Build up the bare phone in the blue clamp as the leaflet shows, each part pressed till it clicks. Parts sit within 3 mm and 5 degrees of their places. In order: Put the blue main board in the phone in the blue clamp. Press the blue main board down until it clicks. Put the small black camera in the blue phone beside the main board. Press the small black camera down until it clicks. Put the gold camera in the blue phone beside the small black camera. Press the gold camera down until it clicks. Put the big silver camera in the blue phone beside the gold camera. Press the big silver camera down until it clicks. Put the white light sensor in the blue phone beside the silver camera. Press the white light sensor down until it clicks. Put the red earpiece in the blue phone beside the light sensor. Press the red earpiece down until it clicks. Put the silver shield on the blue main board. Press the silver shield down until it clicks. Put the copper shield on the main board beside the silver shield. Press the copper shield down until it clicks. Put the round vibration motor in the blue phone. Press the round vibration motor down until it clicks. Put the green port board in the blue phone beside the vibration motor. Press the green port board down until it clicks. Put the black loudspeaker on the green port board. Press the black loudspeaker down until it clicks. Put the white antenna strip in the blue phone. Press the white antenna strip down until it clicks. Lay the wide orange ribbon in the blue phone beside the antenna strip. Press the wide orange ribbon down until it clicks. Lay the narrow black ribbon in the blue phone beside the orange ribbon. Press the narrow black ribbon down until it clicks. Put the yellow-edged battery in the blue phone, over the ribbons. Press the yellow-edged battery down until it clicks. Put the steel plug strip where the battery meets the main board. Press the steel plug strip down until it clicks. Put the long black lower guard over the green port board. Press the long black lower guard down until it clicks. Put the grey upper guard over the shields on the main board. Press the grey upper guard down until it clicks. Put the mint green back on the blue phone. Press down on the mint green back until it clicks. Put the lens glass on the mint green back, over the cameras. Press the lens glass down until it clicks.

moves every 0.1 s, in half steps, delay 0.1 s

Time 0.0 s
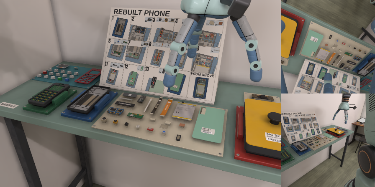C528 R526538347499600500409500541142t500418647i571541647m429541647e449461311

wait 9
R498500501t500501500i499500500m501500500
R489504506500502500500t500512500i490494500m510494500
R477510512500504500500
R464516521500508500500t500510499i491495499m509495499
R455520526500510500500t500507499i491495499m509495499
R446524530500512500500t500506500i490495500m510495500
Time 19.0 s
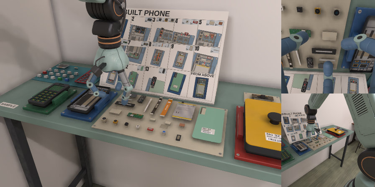C528 R478581398500600501431499573051t500458644i526515633m475514633e445470335

R523502461500504500500t500512491i489494500m511494500
R521504462498504501500t500510495i491495500m504498500
R518504466t500507498i495497500m504498500
R517504471500504500500t500505499i496498500
R513504473t500504500i498499500
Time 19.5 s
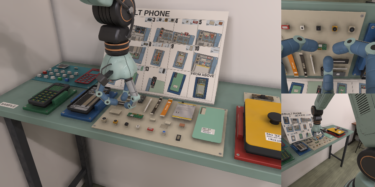C528 R484582388500600500434500575023t500474633i514508633m486508633e446468330

R513506477499502498500t500507500
R512506480499502498500t500506500
R507508487t500506500
R504512491t500501499
R502512495t500502499i497498498m504498498
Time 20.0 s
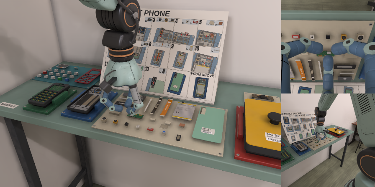C528 R486584383500600500436500577015t500483633i513507633m487508633e447467328

R502510499t500503500i500500499m500499500
Rt500502499i497498498m502498498
Rt500502501i501501501m499501501
Rt500501500m499501501
hold
R500502500
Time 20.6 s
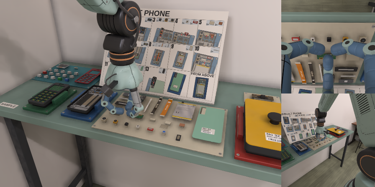C528 R487586383500600500436500577012t500486632i512507632m488507632e448467329

R498510501
R497522499
R499530498
R500534500
R500532500
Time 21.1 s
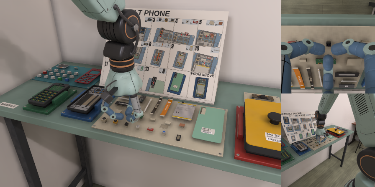C528 R487591383500600500436500577012t500486632i512507633m488507633e449469330

R500522500
R500512500
hold
hold
Rt500504500i496497500m504498500
Rt500501500i498499499m502499499
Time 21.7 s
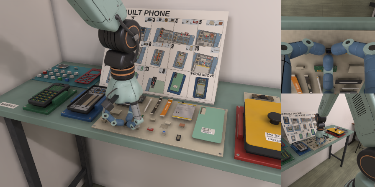C528 R487595383500600500436500577012t500486632i512507633m488507633e451471333

Rt500503500i497498500m503498500
Ri498499499m502499499
Rt500503500i499499500m502499500
Rt500501499i498499499m502499499
hold
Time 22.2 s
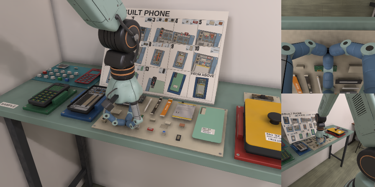C528 R487595383500600500436500577006t500489633i509506632m491506633e451471333

hold
R498486501
R496470505
R482462523
R468464543
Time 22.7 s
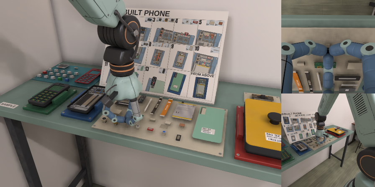C528 R486592383500600500436500577006t500489632i509505633m491505633e449469332

R454476564499500503500
R443490577
R438498581
R438500581
R438500581
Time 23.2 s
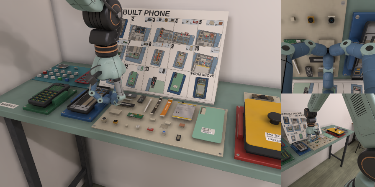C528 R473586401500600499436500577006t500489632i509505633m491505633e445471337

R440502580
R444502574
R449504567
R459508555503502501500
R469514541
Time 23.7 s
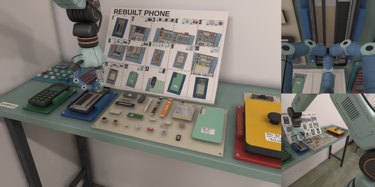C528 R457587422500600499436500577006t500489632i509505633m491505633e440479349

R482518523
R493520508
R499512503
hold
R500502500
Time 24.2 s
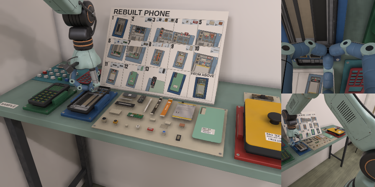C528 R453591428500600500437500577006t500489632i509505633m491505633e439484354

hold
Ri499499499m501499499
Rt500501500
Rt500499500i501501500m499501500
Rt500496500i503502500m497502500
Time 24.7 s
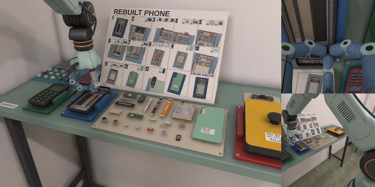C528 R453591428500600500437499577006t500489632i509505633m491505633e439484354

hold
Rt500498500
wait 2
R500498500
R500484500
R500472500i501500500m499500500
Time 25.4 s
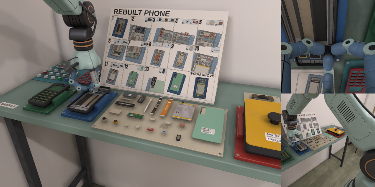C528 R453591427500600500437499577013t500485632i512507633m488507633e439484354

R500470500
R501474502
R501486502
R502496499498500501500
hold
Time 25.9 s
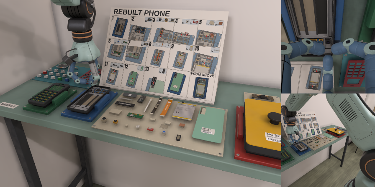C528 R453585428500600501436499577014t500485632i513507633m487507633e439481352

R500502500
hold
hold
R500502500t500505500i496498500m505498500
R500506500
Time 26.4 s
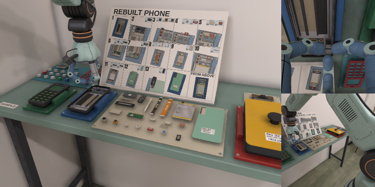C528 R453585428499600500436500577013t500486632i513507633m487507633e439482352

R500510500i496498500m505497500
R500512500t500504501i495497500m505497500
R500512500t500504501m505497500
R500510500t500505500i495497500
R500510500t500502498i497498498m503498497
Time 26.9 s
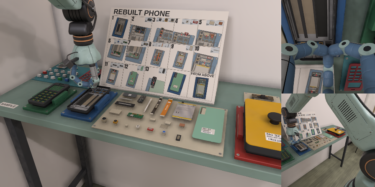C528 R453588428499600500436500577000t500492634i507504634m494504634e439483353

R500512500t500504497i495497496m505497496
R500512500i495497496
R500512500
R500512500
R500512500
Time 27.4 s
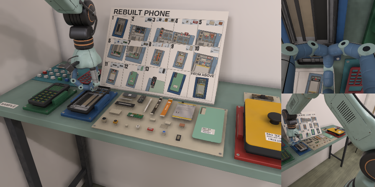C528 R453591428499600500436500577000t500493633i507504634m494504634e439484354

R500514500t500506497i493496495m507495495
R499518498499500498500t500508495i489494492m510493492
R500522500m511493492
R500526500
R501502502500500500500
